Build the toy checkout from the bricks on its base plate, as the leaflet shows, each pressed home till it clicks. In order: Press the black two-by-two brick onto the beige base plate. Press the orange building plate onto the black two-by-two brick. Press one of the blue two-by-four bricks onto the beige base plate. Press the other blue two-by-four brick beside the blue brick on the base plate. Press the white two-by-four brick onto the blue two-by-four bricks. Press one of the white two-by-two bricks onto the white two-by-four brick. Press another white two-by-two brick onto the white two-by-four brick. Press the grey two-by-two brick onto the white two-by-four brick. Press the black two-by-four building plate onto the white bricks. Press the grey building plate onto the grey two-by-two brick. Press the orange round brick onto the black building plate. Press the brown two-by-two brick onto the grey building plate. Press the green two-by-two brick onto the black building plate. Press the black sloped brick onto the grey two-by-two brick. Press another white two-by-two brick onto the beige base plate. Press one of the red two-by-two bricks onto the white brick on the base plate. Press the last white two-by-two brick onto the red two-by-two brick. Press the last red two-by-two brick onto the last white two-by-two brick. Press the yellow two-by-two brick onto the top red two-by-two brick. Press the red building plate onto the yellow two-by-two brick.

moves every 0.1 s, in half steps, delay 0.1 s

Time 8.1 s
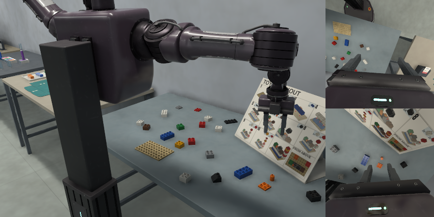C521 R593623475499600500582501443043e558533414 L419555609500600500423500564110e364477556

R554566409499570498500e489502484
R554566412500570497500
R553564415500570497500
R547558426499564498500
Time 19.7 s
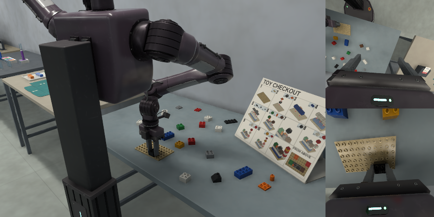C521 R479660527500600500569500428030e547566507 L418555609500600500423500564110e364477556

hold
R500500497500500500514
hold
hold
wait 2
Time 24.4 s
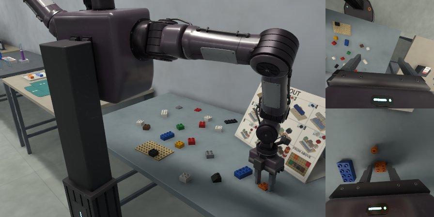C521 R578663463500600500554500416044e561535419 L419555609500600500423500564110e364477556

hold
hold
R500498500500502500460
R499498498500502500460
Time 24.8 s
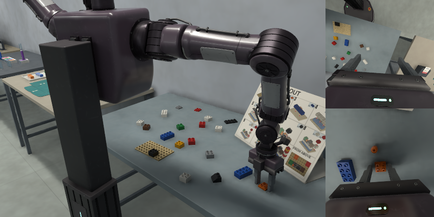C521 R578663463500600500553500415044e561535419 L419555609500600500423500564110e364477556

R499498498500500500460
hold
R497500500502500499465
hold
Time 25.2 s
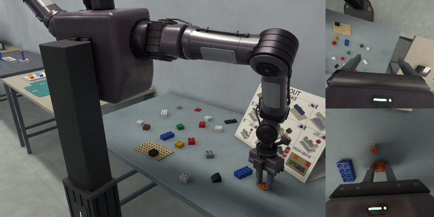C521 R578663463500600500553500415031e561535419 L419555609500600500423500564110e364477556

R497496500
R499474498
R497452500
R481450508
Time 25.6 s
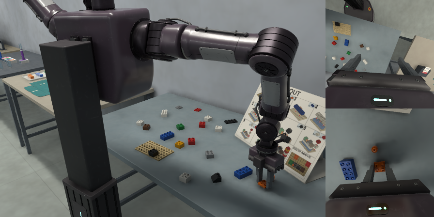C521 R578659463500600500553500415031e560534417 L419555609500600500423500564110e364477556

R460460524500498500500
R431472543498496501500
R410482558498494501500
R397490567500494500500
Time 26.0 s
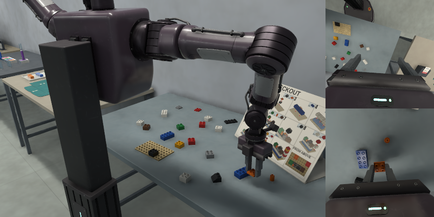C521 R567651470500600500555500416031e557533414 L419555608500600500423500564110e364477556

R391496570500494500500
R390498568500492500500e545526577
R390498568501492502500e545530596
R393496568501494502500e542532617
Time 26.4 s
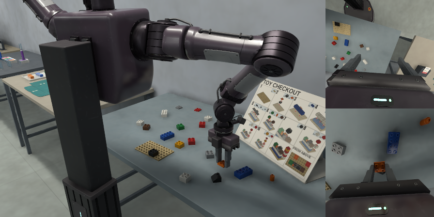C521 R544650486500600500559500419031e565537425 L419555609500600500423500564110e364477556

R388498567500494500500e535542636
R391496570500494500500
R390498571500494500500
R390498568500494500500
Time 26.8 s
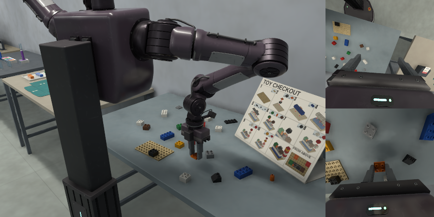C521 R517650503500600500564500423031e572549463 L419555609500600500423500564110e364477556

R390498568500496500500
R390498568500496500500e441536656
R391498567501494502500e426514650
R402502560501494502500e423498629
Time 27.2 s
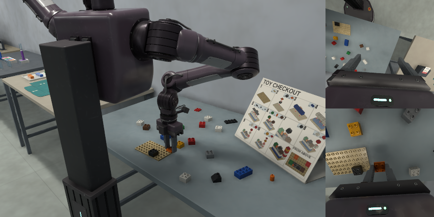C521 R496650517500600500566500425031e564557489 L418555609500600500423500564110e364477556

R418508549500494500500e426496601
R445514534e446504560
R467516517501498502500e470510526
R485512505
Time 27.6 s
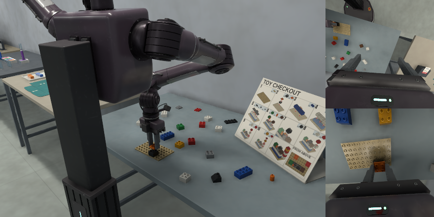C521 R480652527500600500569499427031e548558511 L418555609500600500423500564110e364477556

hold
hold
hold
hold
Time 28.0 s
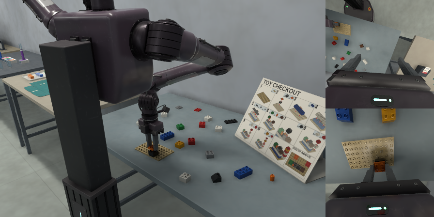C521 R479653527500600500569500427031e547559512 L419555609500600500423500564110e364477556

hold
hold
hold
hold
hold
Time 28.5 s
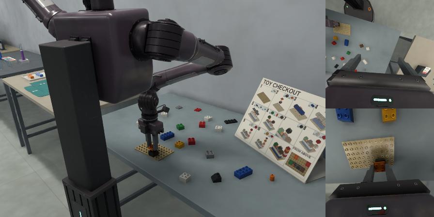C521 R479653527500600500569500427031e547559512 L418555609500600500423500564110e364477556

hold
R502500496
hold
hold
R500498497
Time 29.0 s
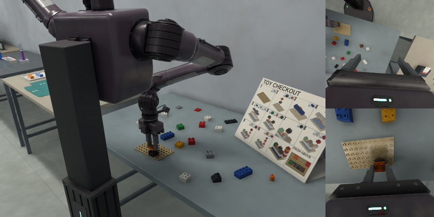C521 R479653527500600500569500427031e547559512 L418555609500600500423500564110e364477556

hold
R500502497
R500508494500498500500
R499510493
R500508494
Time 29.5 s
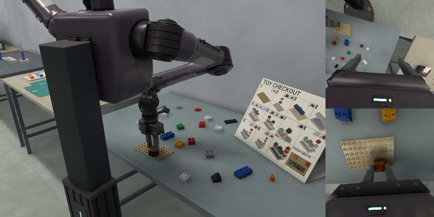C521 R479655527500600500569500428031e547559511 L418555609500600500423500564110e364477556

R500504497
R500504497
hold
hold
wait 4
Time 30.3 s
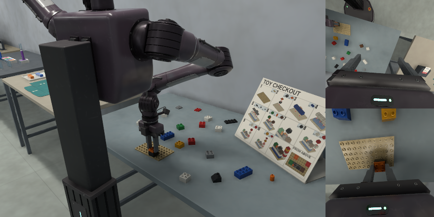C521 R479655527500600500570500428031e547560511 L418555609500600500423500564110e364477556

R500516497
R500526497
R500522497
R500520497
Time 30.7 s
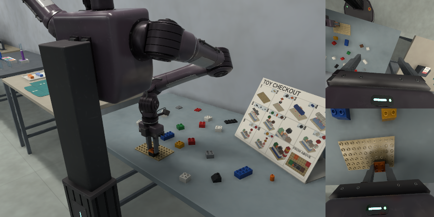C521 R479656527500600500570500428031e546560511 L418555609500600500423500564110e364477556

R500510497
R500500497
R500498497
hold
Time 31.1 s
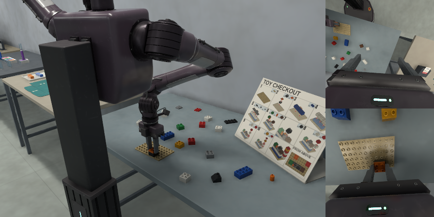C521 R479656527500600500570500428031e547560511 L418555609500600500423500564110e364478556

hold
hold
hold
hold
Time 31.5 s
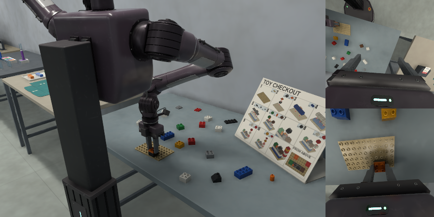C521 R479656526500600500569500428031e547560511 L418555609500600500423500564110e364477555

hold
L497502497
L496506498499500496500
L494512500499498493500
L490520501499498490500
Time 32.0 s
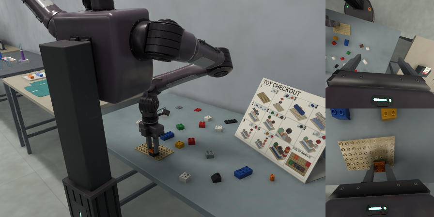C521 R479656527500600500569500428031e547560511 L418556609501600499423502564110e363478556

L489530502498498489500e469538513
L491536502497500487500e467546520
L497544500495500485500e467552520
L503552497494502484500e469560522
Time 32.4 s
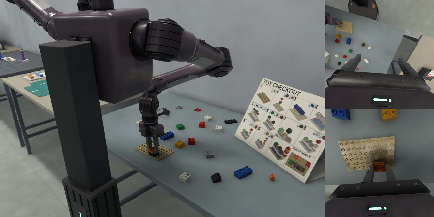C521 R479656527500600500570500428031e547560511 L416563611512599497423511563110e355489558

L512560492494506484500e471568528
L522566489493508482500e475576532
L535570483493512482500e483582538
L547574478493516485500e491582545
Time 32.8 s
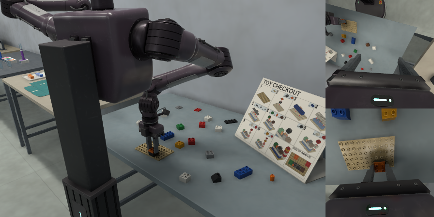C521 R479656527500600500570500428031e547560511 L418576610523597491427523564110e350501562

L557574472494520487500e505582551
L571570466494524487500e514584556
L578566459497528487500e525580557
L582562454499532490500e535568559
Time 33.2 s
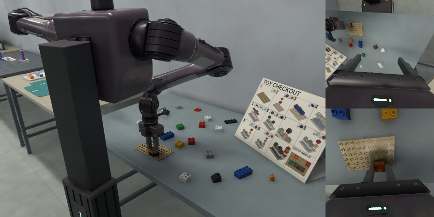C521 R479656527500600500569500428031e547560511 L431592604531593482441534573110e350519573

L581554449503536495500
L576550448506540498500
L571544447507540499500e563540562
L561538451511540501500e569518559
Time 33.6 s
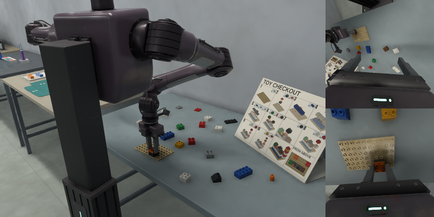C521 R479656527500600500569500428031e547560511 L449605594530592474465535587110e360533586

L551532459515540503500e568502552
L538530465516540507500e573496548
L526528472518538508500e573490543
L520526480521536509500e570484535
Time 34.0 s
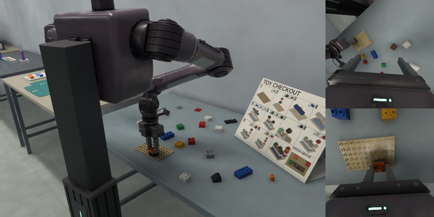C521 R479656527500600500569500428031e547560511 L461614585517596477497524597110e379534600

L511522488521534509500e564480529
L505516496519530510500e558476521
L501512502518526508500e553476515
L500510506516522507500e542476512
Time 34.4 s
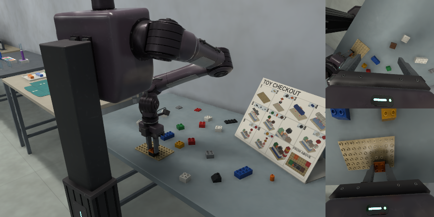C521 R479656527500600500569500428031e546560511 L464619583507599487517511598110e389530604

L497506508514516507500e538480507
L495504507512512505500e528482505
L497502505510510505500e522486505
hold
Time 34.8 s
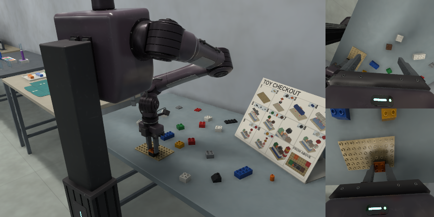C521 R479656527500600500569500428031e546560511 L463620585501600498530502595110e396525606

hold
L500498497500500500500
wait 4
L499498493
L501498492
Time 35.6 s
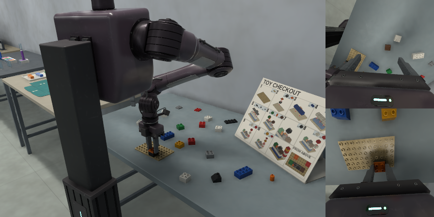C521 R479656527500600500570500428031e546560511 L463621586500600500533500595110e398524606

L500498494
hold
hold
R500498497502500499513 L500498497500500500466
hold
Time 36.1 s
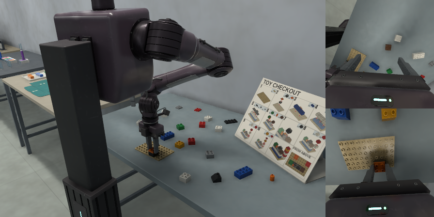C521 R479656527500600500569500428031e546560511 L463620586500600500533500595110e398524606

R500500497500500500500
hold
hold
hold
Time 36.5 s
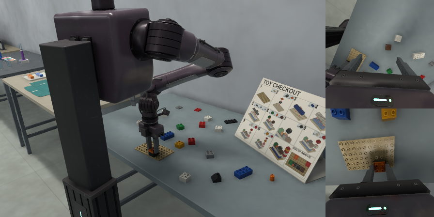C521 R479657527500600500569500428043e546560511 L463620586500600499533500595087e398524606

hold
hold
R500490497 L508506493501504502500
R502468496 L525520484503510500500
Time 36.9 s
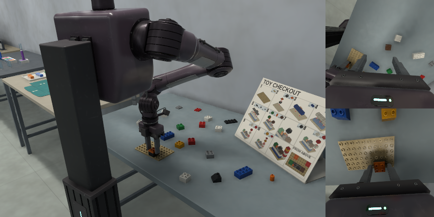C521 R479656527500600500569500428044e546560511 L463620586500600499533500595076e398524606

R513456491500502500500 L546538471502518499500
R538460480500504500500 L568558460500530500500
R568472466500506500500 L582570451500540500500e618532499
R596486449500508500500 L588574449500546500500e620538487
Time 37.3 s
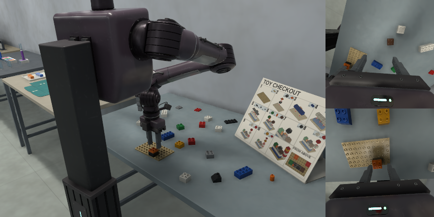C521 R483649525500600500568500427044e551556509 L472629580500600500546500589076e413529608

R611496439500508500500 L583572450500546500500e614540476
R617500437500510500500 L570568456502544499500
R615502438500510500500e561454353 L551558467502538499500
R614502439500510500500e542450346 L530544480500526497500
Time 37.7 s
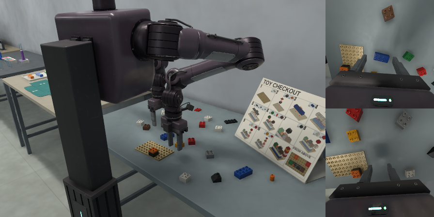C521 R507647513500600500563500423044e568548485 L491646570499600500573501568076e437537603

R614502442500510500500 L515532490500514497500
R614502442500510500500e495476341
R617502440499510498500e482480352 L498502501
R618504438499510498500e472478382
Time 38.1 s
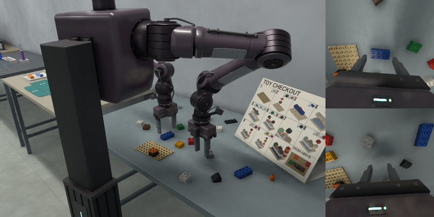C521 R532648500499600501557501418044e573540450 L496653567500600501582500558076e444541600

R612506443502510499500e469478411
R599508449500510500500
R581512459499508498500
R553518473
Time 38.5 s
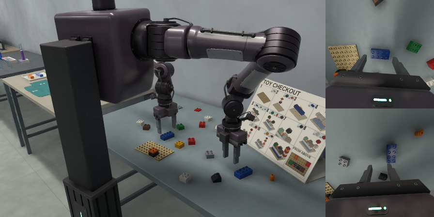C521 R557649487499600501551501414044e566535428 L496653567500600501582500558076e444541600

R527518485500502500500
hold
R499500498
hold
